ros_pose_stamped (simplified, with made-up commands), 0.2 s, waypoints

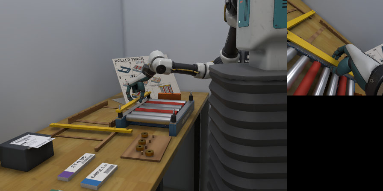R 428 -412 89, 3 0 -100, 94 -35 3, 31, tips 15 24 124, 24 70 125, 7 70 125, -10 41 61, -22 40 55. Base. Camera 350 771 380, 3 -97 -22, -100 -2 -4
pose: {position: {x: 0.4279, y: -0.4121, z: 0.0886}, orientation: {x: 0.822, y: 0.569, z: 0.013, w: 0.008}}
gripper: {position: 0.0310}
thumb: {thumb_x: 0.0148, thumb_y: 0.0238, thumb_z: 0.1243}
index: {index_x: 0.0243, index_y: 0.0698, index_z: 0.1254}
middle: {middle_x: 0.0067, middle_y: 0.0697, middle_z: 0.1255}
ring: {ring_x: -0.0102, ring_y: 0.0414, ring_z: 0.0611}
little: {little_x: -0.0219, little_y: 0.0403, little_z: 0.0547}
base: {forward: 0.0000, left: 0.0000, turn_left: 0.000}

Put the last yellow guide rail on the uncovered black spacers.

pose: {position: {x: 0.4285, y: -0.4125, z: 0.0982}, orientation: {x: 0.821, y: 0.571, z: 0.011, w: 0.011}}
gripper: {position: 0.0312}
thumb: {thumb_x: 0.0149, thumb_y: 0.0232, thumb_z: 0.1243}
index: {index_x: 0.0233, index_y: 0.0697, index_z: 0.1254}
middle: {middle_x: 0.0067, middle_y: 0.0703, middle_z: 0.1255}
ring: {ring_x: -0.0102, ring_y: 0.0416, ring_z: 0.0628}
little: {little_x: -0.0207, little_y: 0.0382, little_z: 0.0576}
base: {forward: 0.0000, left: 0.0000, turn_left: 0.001}
